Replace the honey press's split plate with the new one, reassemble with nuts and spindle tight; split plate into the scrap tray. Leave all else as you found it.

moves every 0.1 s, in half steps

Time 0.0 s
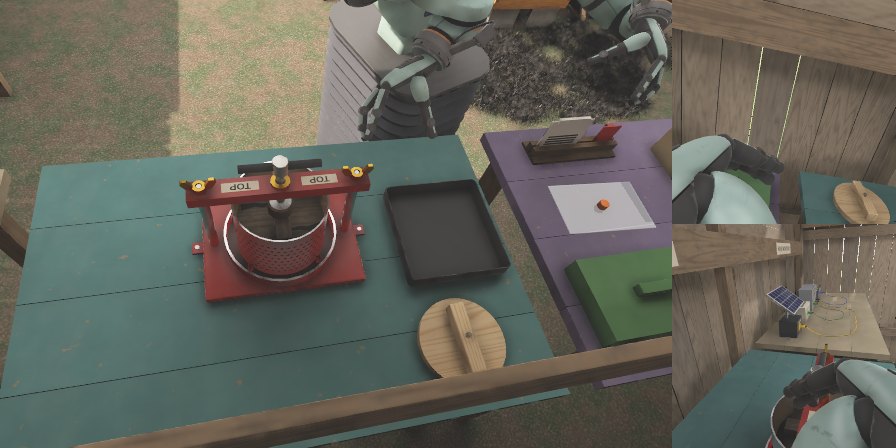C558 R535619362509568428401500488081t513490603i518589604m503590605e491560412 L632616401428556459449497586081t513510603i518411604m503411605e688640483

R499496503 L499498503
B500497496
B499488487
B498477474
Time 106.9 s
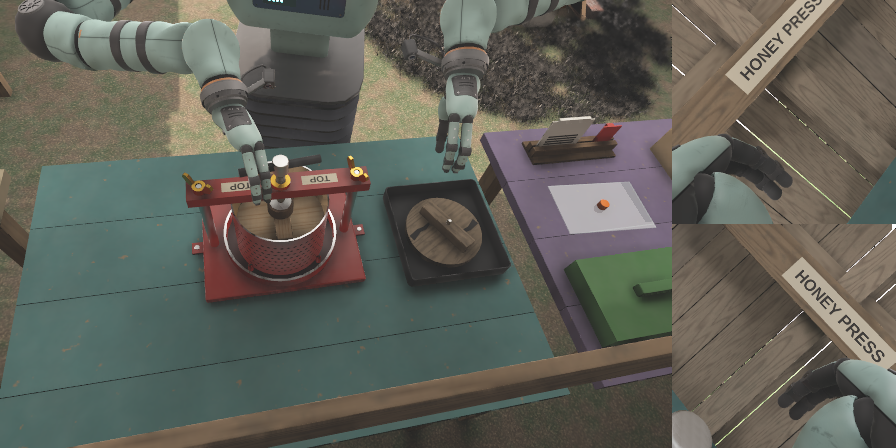C558 R483631343518587453531450419056t514508605i518577605m503577605e398619404 L553621355499591458502542591052t513493605i518428605m504428606e617582433

R487500521
R492500514t496491498
Rt496488498
Rt495485498
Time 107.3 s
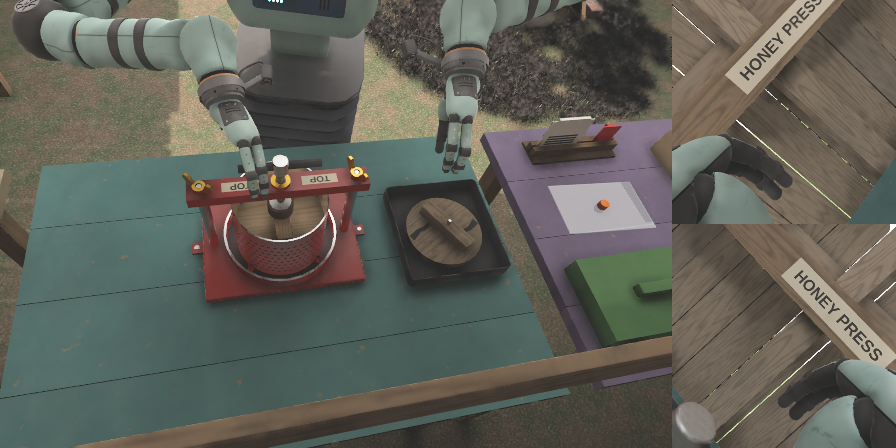C558 R482631345518587454531450419053t514512604i518577605m503577605e397619405 L553621355499591458502542591052t513493605i518428605m504428606e617582433

Rt496482498
Rt496481498
Rt496479497 L496494505
Rt496478497 L494492506
Rt496477496 L492492507
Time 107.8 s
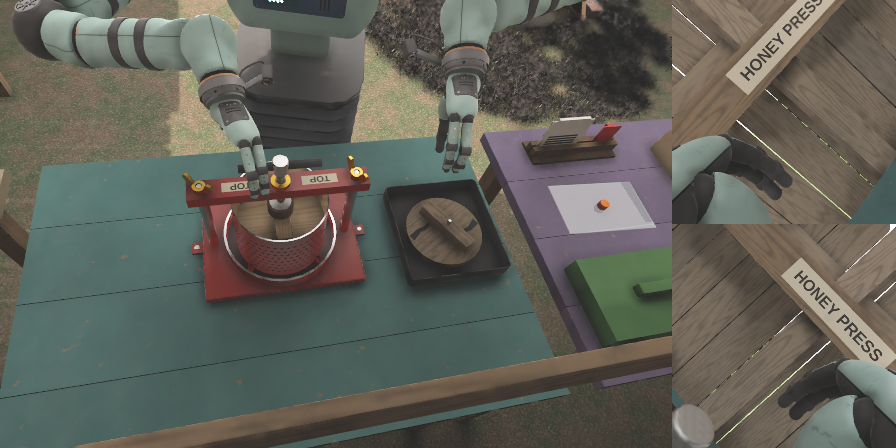C558 R483630344518587454531450419055t513509605i518577605m503577605e397618405 L553621355499591458502542591052t513493605i518428605m504428606e617582433

Rt496476495
Rt496475494
Rt496474494
Rt496475494
R496502505t496478494
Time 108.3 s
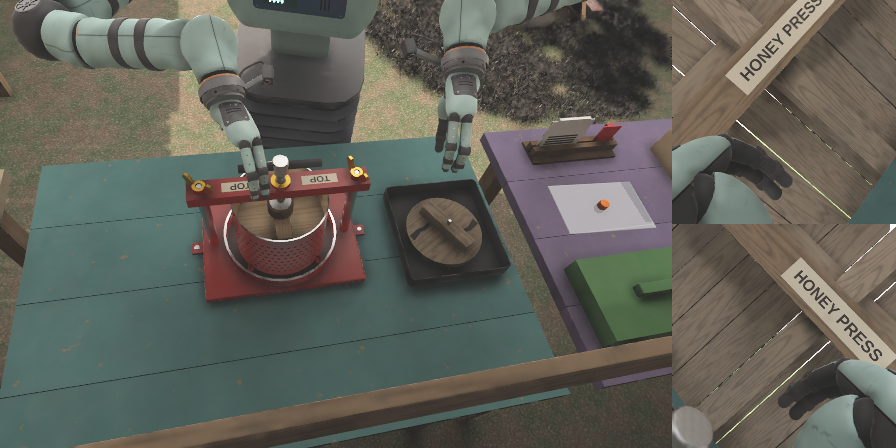C558 R483630344518587454531450419057t513507605i518577605m503577605e397618405 L552621355499591458502542591052t513493605i518428605m504428606e617582433

R504502491t497480494
R510496481t497484495
R515480478
R510456481t498492498
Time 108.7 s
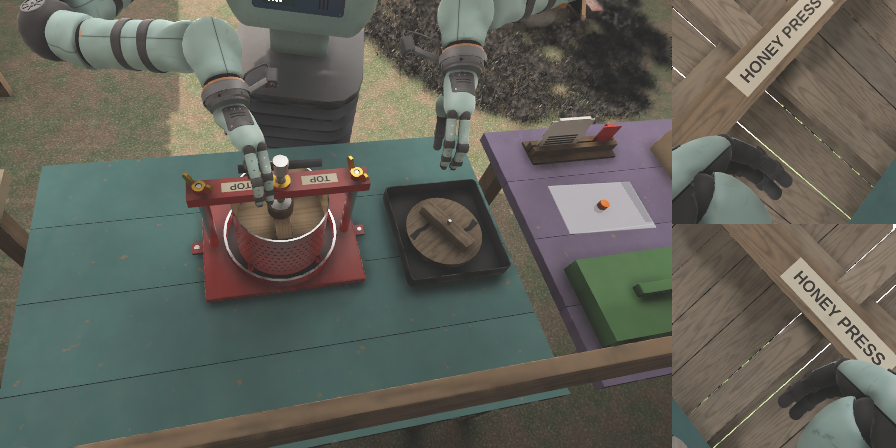C558 R485627340517587454531451419072t510492601i518577605m503577605e400617403 L552621356499591458502542591052t513493605i518428605m504428606e617582433

R489430492t501504502
R461430504500500500500t502509504
R426462512503498501500t502510503e441470533
R402492514503498501500e423486550
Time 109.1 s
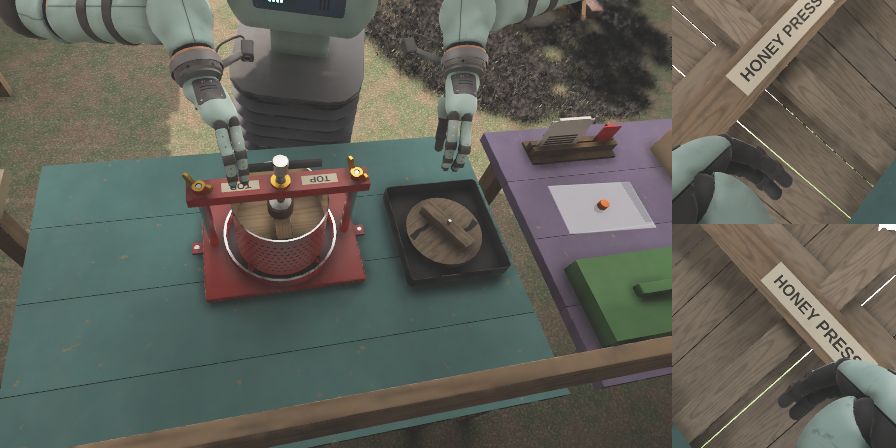C558 R474617340517588455532452419064t512500604i518577605m503577605e394609406 L552621356499591458502542591052t513493605i518428605m504428606e617582433

R393504514505498502500
R394508511
R397508512504498503500
R399508513505498502500
